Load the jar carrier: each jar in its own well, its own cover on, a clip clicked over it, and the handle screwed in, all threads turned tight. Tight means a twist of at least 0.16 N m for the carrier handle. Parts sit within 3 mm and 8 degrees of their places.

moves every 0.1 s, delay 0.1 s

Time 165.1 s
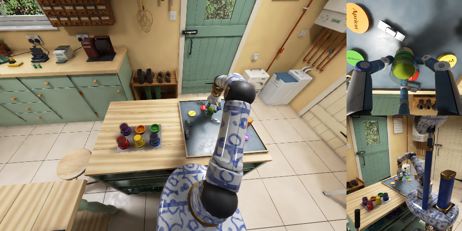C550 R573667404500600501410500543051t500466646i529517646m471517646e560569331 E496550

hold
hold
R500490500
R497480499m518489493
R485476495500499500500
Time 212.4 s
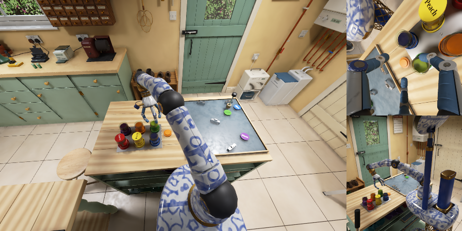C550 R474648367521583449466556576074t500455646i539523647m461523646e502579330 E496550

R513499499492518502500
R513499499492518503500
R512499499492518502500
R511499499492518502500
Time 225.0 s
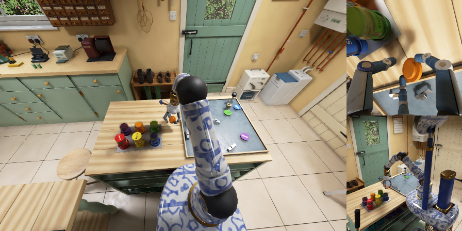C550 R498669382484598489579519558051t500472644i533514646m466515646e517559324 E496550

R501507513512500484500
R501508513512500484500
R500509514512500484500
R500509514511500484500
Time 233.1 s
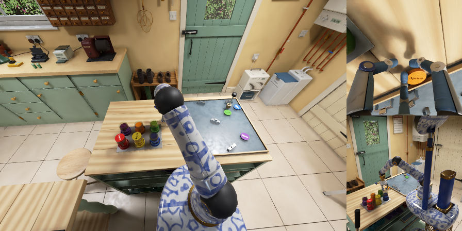C550 R496681391510599508580488559025t500478643i516509642m483510642e500568323 E496550

R500501500497500504500t500495503i505503504m495503504
R500501499497500503500t500501501i498499501m502499501
R499501499498500503500t500499500i503502501m497502501
R499501499498500503500m497502501
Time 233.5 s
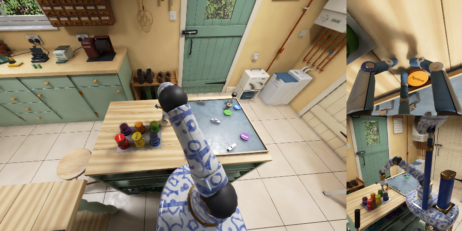C550 R496681391505600503580494559028t500476646i518510645m482511645e503569325 E496550

R500501500497500503500
R500501500497500503500t500496501i505503501m496502501
Rt500491501i508505501m492504501
R500500499500500501500t500487500i512507500m488507500
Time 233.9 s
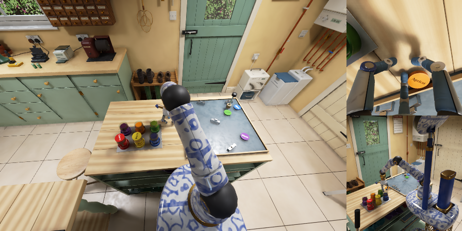C550 R496682391500600500580500560038t500472646i523513646m477513646e506570327 E496550

Rt500484500i514508500m485508500
Rm489506500
hold
hold
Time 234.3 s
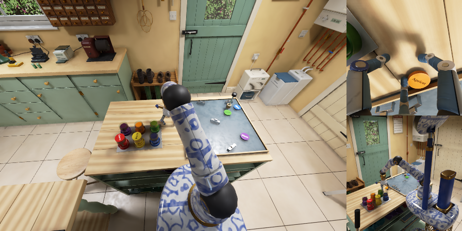C550 R495682391500600500580500560071t500456647i537521646m463521647e506569327 E496550

Rm499501500
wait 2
R500490500
R501481500t500503500i498499500m503499500
R503480500500502500500t500502500i497498500
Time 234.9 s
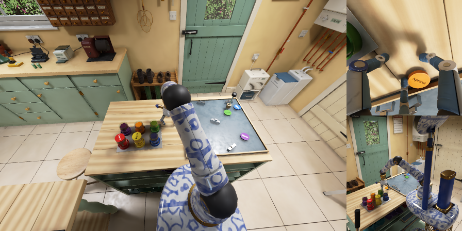C550 R495681391500600500580500560073t500455647i538522646m461522647e506569326 E496550

R505485502500505500500t500506499i492496499m508495499
R507491503500509500500t500501500i499500500m501499500
R510495504500513500500t500505499i495497499m506497499
R512497504500516500500t500500501i502501500m498501500
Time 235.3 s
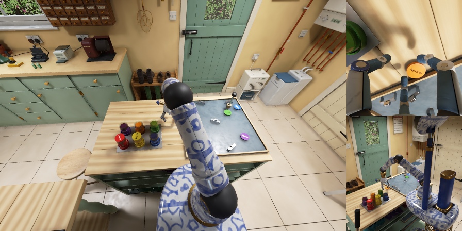C550 R497674391500600500584500554063t500459646i533520646m466519646e507565324 E496550

R514498504500517500500
R514498504500517500500i502501501
R514498505500516500500
R513498505500516500500
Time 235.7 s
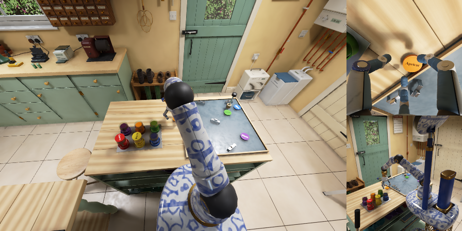C550 R503673393500600500595500532065t500459647i535520646m465520646e508566325 E496550

R512498504500515500500
R510498503500512500500
R507499502500508500500
R504499501
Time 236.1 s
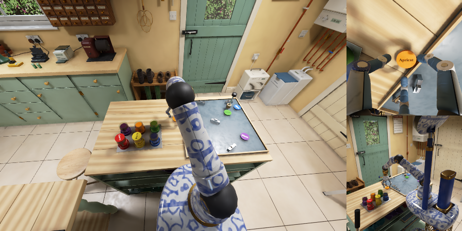C550 R508672395500600500599500511065t500459647i535520647m465520646e509566326 E496550

R501500500500501500500
R500500500
hold
hold
R500505500
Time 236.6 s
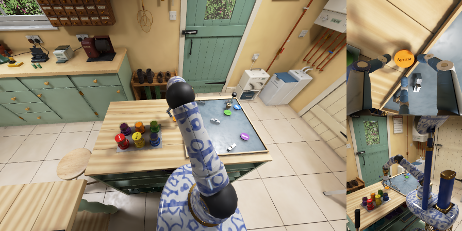C550 R509672395500600500600500508065t500459647i535520647m465520646e509566326 E496550

R500511500
R500516500
R500517500t500504500i497498500m502499501
R500515500t500509500i493496500m507496501
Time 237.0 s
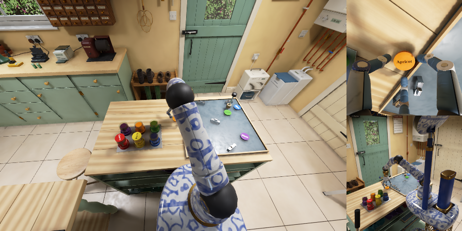C550 R509676395500600500600500508065t500459647i535520647m465520646e509568327 E496550

R500511500t500512500i490494500m510494500
R500506500t500503499i497498499m503498499
Rt500505498i493496498m507496498
Rt500510496i488493495m513493495
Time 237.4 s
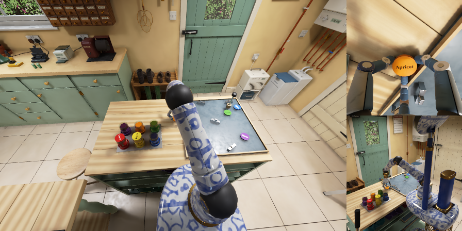C550 R509681395500600500600500508052t500467647i529517647m469518647e508571329 E496550

Rt500512496i486492495m514492495
hold
hold
R500488500t500510497
R499474499e497488490
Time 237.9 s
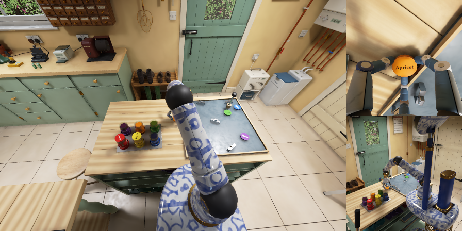C550 R509681395500600500600500508050t500468646i529517646m470517646e508571329 E496550

R496459498
R490453495500499499500
R480456492500494499500
R470464487500488500500
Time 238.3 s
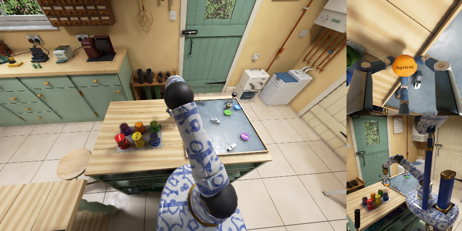C550 R507666394500600500600500508050t500468646i529517646m470517646e507563323 E496550

R461475483499484500500
R454484480499482499500
R450490479500482499500
R449492479500481500500
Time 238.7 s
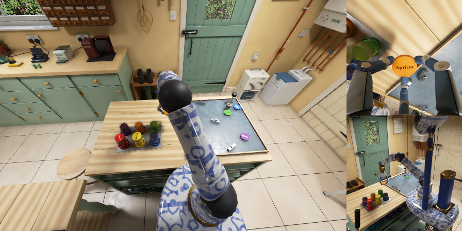C550 R491655388501600500596499529050t500468646i529517646m470517646e504557315 E496550

R448493478500481501500
R448493478500482500500
R449493478500482500500
R451494479500481500500
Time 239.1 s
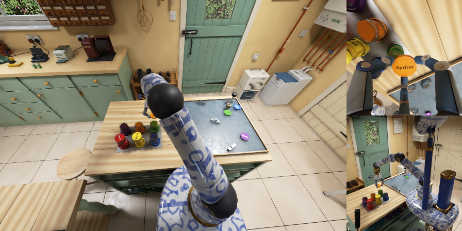C550 R469651378501600501584499554050t500468646i529517646m470517646e497556309 E496550

R457498481499482500500
R464501485499485500500
R474506489500491501500
R483510492
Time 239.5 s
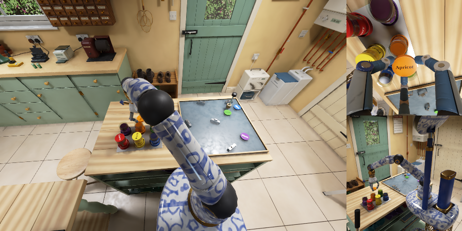C550 R450650370501600501567499574050t500468646i529517646m470517646e491559306 E496550

R491508496500499500500
hold
hold
hold
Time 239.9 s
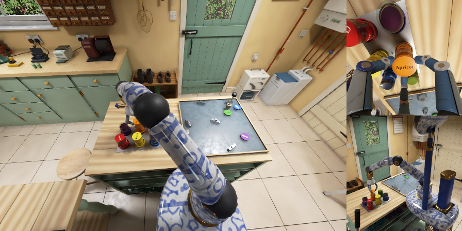C550 R446653368501600501565499576050t500468646i529517646m470517646e489561306 E496550

R501504499500500501500
R500509499
R500511500500500501500
R500511500
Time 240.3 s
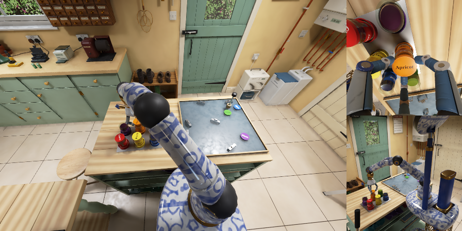C550 R446655368500600501565499576050t500468646i529517646m470517646e489561306 E496550

R500510500
R500509500t500508498i489494497m510495497
Rt500503499i496498499m504498499
Rt500499500i501500500m499500500
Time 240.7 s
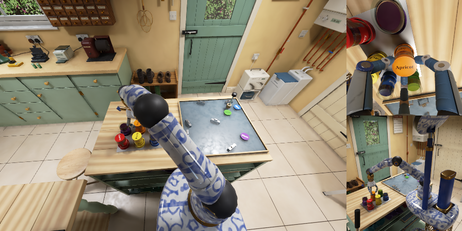C550 R446659368500600501565500576050t500468646i529517646m470517646e488563307 E496550

Rt500498500i501501500m499500500
Rt500498500i501501500m499501500
R500501499t500498500i502501500m498501500
Rt500496500i504502500m496502500
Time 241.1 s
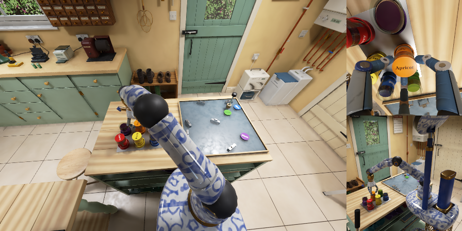C550 R446660368500600501565500576055t500465646i531518646m469518646e488563307 E496550

Ri503501500m497502500
Rt500497500i502501500
hold
Rt500499500
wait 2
R502490500t500497500i503502500m498501500
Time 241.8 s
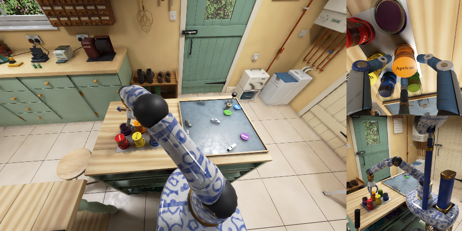C550 R446660368500600501565500576063t500461646i534519646m465520646e488563307 E496550

R506482500
R519481499
R533486498499498500500
R545491497499494500500
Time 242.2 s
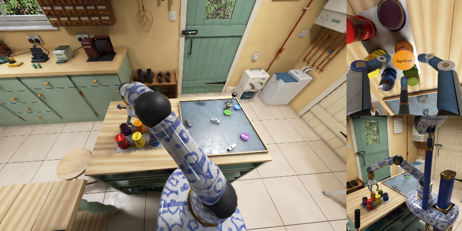C550 R449655368500600501565500576067t500458646i536521646m464521646e491559305 E496550

R553496496500490499500
R556500495500490499500
R556502495499491499500
R556503496499491499500
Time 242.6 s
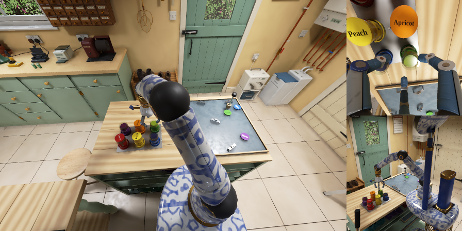C550 R470652366499600501555500583068t500458646i537521646m464521646e503549303 E496550

R556503496500491499500
R556503496500492500500
R555503496499492500500
R556504496499492499500
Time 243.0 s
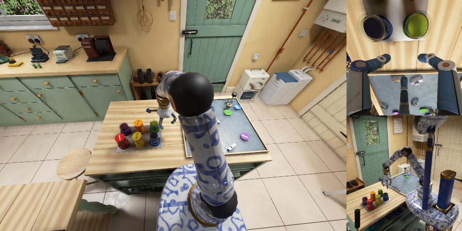C550 R494654365499600501544500590068t500458646i537521646m464521646e514543301 E496550

R556504496500492499500
R556503495500492499500
R556503496499492499500
R556503496499492499500
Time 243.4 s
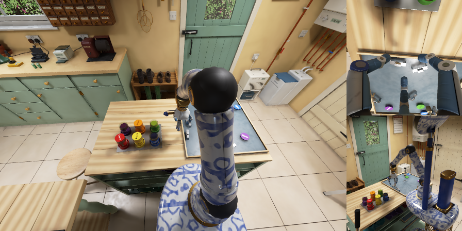C550 R518655363499600501533500594068t500458646i537521646m464521646e524540300 E496550

R556503496500492499500
R556504495500492499500
R556504496500492499500
R556504496499492499500
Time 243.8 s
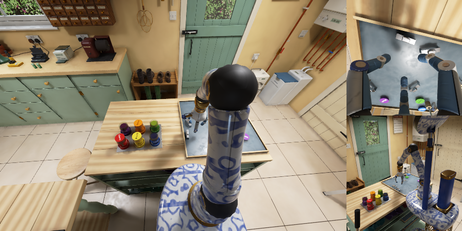C550 R542657361499600500521500598068t500458646i537521646m464521646e533539301 E496550

R555503496499492499500
R555503496500491499500e518505508
R556503496500491499500
R556503495500492499500
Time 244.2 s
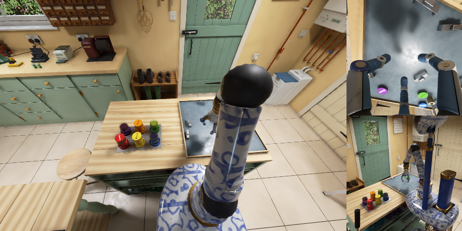C550 R565658359499600500509500600068t500458646i537521646m464521646e542541304 E496550

R556503496500492500500
R556504496500492500500
R556504496500492499500
R556504496500491499500
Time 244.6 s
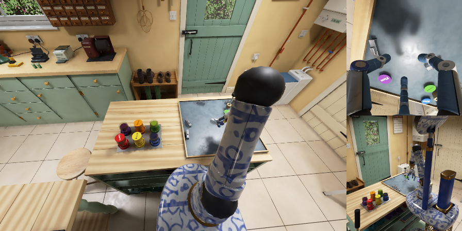C550 R589660358499600500497500600068t500458646i537521646m464521646e553544308 E496550

R555505496500490499500
R553508496500491499500
R549510496500493499500
R537512497500495499500
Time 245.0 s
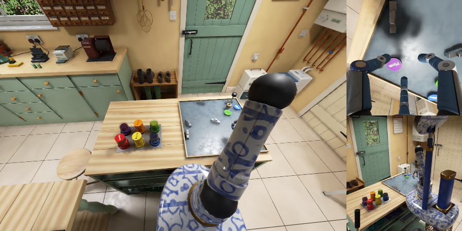C550 R613663356499600499483500599068t500458646i537521646m464521646e566551311 E496550

R523513498
R510508499
hold
hold
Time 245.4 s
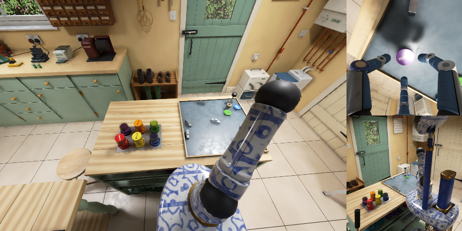C550 R624667355500600499479501598068t500458646i537521646m464521646e574556313 E496550

hold
hold
hold
R499508501
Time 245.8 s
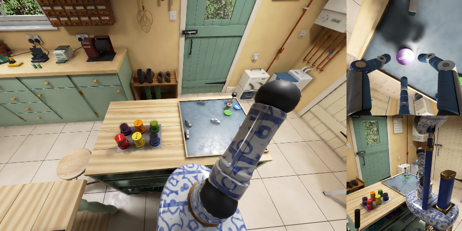C550 R624667355500600500479501598068t500458646i537521646m464521646e574556313 E496550

R498516502501500500500
R498521502
R499522501t500502500i498499500m502499500
R500520500t500508500i493496500m507496500
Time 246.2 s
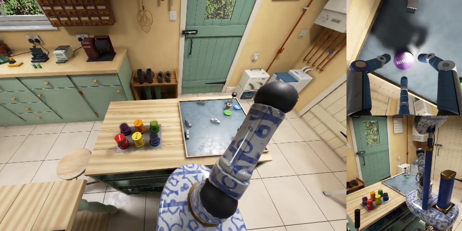C550 R623674356500600500479500598068t500458646i537521646m464521646e575558315 E496550

R500515500t500511500i490494500m510494500
R500508500t500511500i490494500m510494500
Rt500502500i497498500m503498500
Rt500505498i493496497m508496497
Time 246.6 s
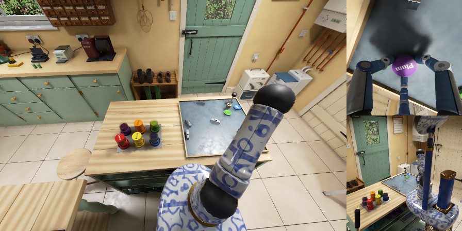C550 R624679356500600500479500598052t500467647i530517647m470517647e577562317 E496550

Rt500509497i487493495m513493495
Rt500510497i487492495m513493495
Ri487493496
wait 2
R499488500
R496475500
R486468500
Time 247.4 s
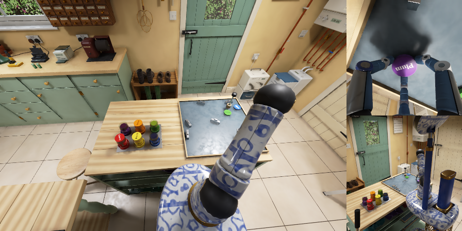C550 R623678355500600500479500598050t500467646i529517646m471516646e576561316 E496550

R473468501
R460473502500495500500
R451480503500491500500
R446487503499490501500
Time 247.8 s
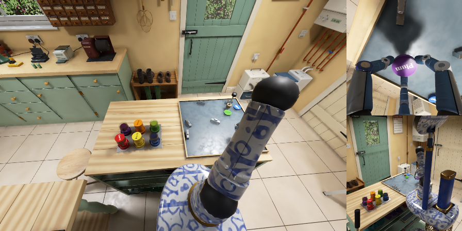C550 R613665356501600501476499597050t500467646i529517646m471516646e567551311 E496550

R443491503499490501500
R443494503499490501500
R444495503500491500500
R444496503500492500500
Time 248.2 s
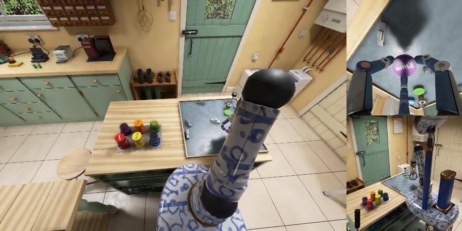C550 R589661357500600500462500593050t500467646i529517646m471516646e556544306 E496550

R443496503500492501500
R443496503499492501500
R443495503499491501500
R444495503500491501500
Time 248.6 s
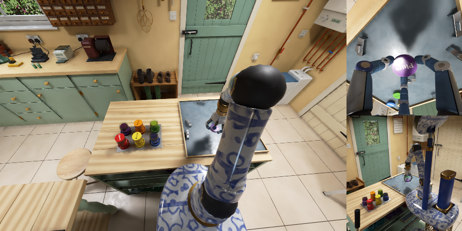C550 R565659358501600500451500587050t500467646i529517646m471516646e546540302 E496550

R444496503500492501500e479497496
R444496503500492501500
R443495504500492501500
R444495503500492500500
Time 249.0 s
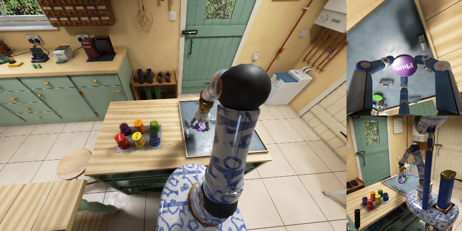C550 R541657359500600500441500580050t500467646i529517646m471516646e537539300 E496550

R444496503500491500500
R443496503500491501500
R443495503500492501500
R444496503500492501500
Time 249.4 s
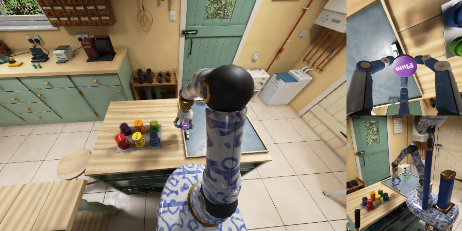C550 R517655361501600500431501572050t500467646i529517646m471516646e529539300 E496550

R443496503500492501500
R444496503500492501500
R444495503500491500500
R444496503500491500500
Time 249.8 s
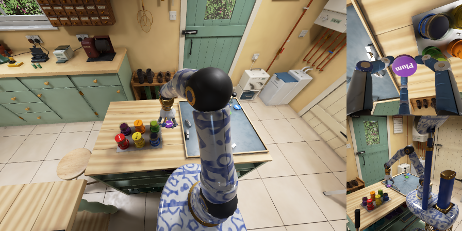C550 R493653362501600500423501564050t500467646i529517646m471516646e521542303 E496550

R444496503501492501500
R444496502501492501500
R443495502500492501500
R444496503500491501500
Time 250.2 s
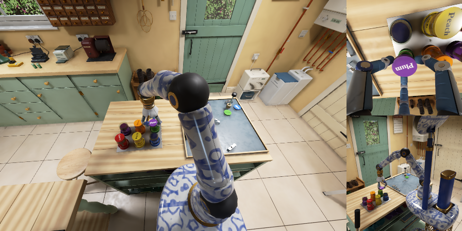C550 R469652363501600500415501553050t500467646i529517646m471516646e511548307 E496550

R444496503500491500500
R444496503501491500500
R443498503501491501500
R445500503500491501500
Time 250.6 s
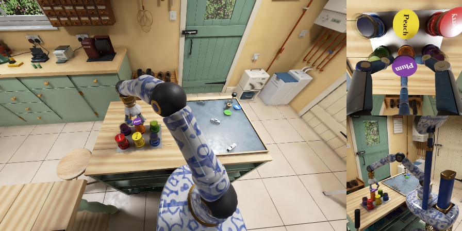C550 R445650364501600500409501542050t500467646i529517646m471516646e499558312 E496550

R449503502500491501500
R462507502
R476510502501498501500
R489507501
